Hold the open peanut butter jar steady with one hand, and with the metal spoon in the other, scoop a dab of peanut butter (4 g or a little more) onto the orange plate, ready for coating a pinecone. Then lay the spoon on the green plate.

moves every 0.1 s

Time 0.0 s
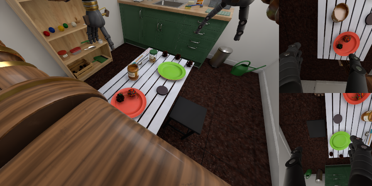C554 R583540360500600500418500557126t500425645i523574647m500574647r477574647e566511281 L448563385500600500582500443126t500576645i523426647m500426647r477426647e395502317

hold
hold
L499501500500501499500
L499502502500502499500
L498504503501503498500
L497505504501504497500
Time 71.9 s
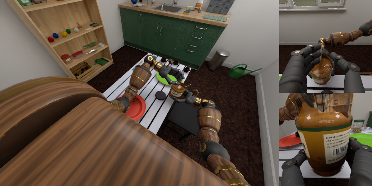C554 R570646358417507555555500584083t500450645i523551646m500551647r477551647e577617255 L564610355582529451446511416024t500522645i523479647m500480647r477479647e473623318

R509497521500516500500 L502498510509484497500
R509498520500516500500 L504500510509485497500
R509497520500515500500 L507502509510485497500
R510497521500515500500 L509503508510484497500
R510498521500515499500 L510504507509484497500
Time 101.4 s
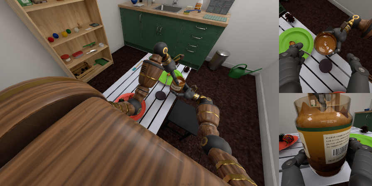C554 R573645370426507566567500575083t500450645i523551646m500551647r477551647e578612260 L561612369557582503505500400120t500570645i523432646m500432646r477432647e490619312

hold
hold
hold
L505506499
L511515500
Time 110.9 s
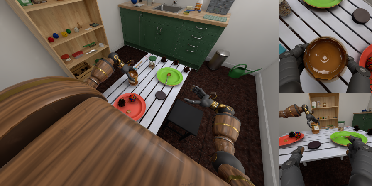C554 R594641351425507566566500575120t500430645i523568647m500568647r477568647e587619246 L486646405557582505509500400092t500555645i523451647m500446646r477447647e416609325

Lt500503500i500496500m500496500r500496500
Lt500512500i500485500m500489500r500488500
Lt500514500i500481500m500488501r500485500
Li500485500m500490500r500489500
Lt500507500
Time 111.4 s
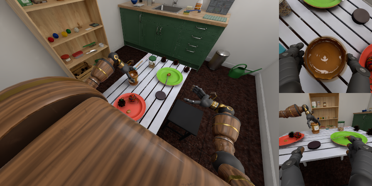C554 R594641351425507566566500575120t500430645i523568647m500568647r477568647e587619246 L486646405557582505509499400118t500568645i523433647m500433647r477432647e416609326

hold
Lt500501500
hold
hold
L499499500
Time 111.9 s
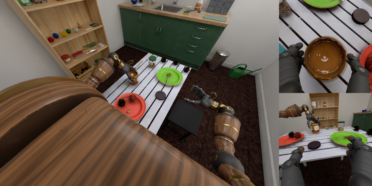C554 R594641351425507566566500575120t500430645i523568647m500568647r477568647e587619246 L486646405557582505509499400120t500570645i523432647m500432647r477432647e416609326

L495493499
L491486499
L485478498
R500499499 L480471497
L479466497
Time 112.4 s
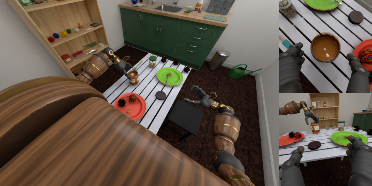C554 R594641351425507566566500575120t500430645i523568647m500568647r477568647e587619246 L479636405557582505509500400121t500570645i523432647m500432647r477432647e408602326

L482463498500500499500
R501500500 L485460499
L487459499
L490467499
L493478499
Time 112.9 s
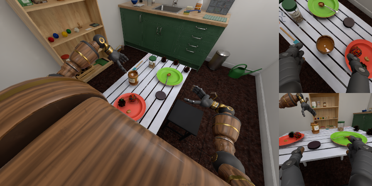C554 R595641351426507566567500575120t500430645i523568647m500568647r477568647e587619246 L471615404557582505509500400121t500570645i523432647m500432647r477432647e396586328

L496488499
L498496500
hold
hold
hold
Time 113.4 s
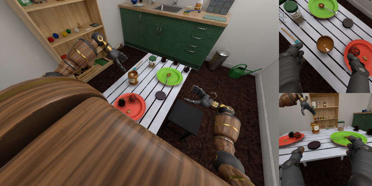C554 R594641351425507566566500575120t500430645i523568647m500568647r477568647e587619246 L470613404557582505509500400121t500570645i523432647m500432647r477432647e394583328

hold
hold
hold
hold
hold
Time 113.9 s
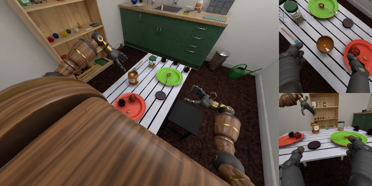C554 R594641351425507566566500575120t500430645i523568647m500568647r477568647e587619246 L470613404557582505509500400121t500570645i523432647m500432647r477432647e395583328

hold
hold
hold
hold
hold
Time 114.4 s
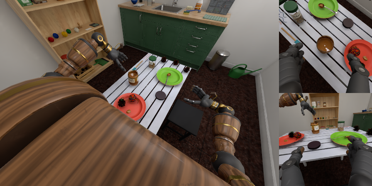C554 R594641351425507566566500575120t500430645i523568647m500568647r477568647e587619246 L470613404557582505509500400121t500570645i523432647m500432647r477432647e395583328

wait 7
R500499500
R499500501 L499500500
R499500501
hold
hold
hold
L501500500
done
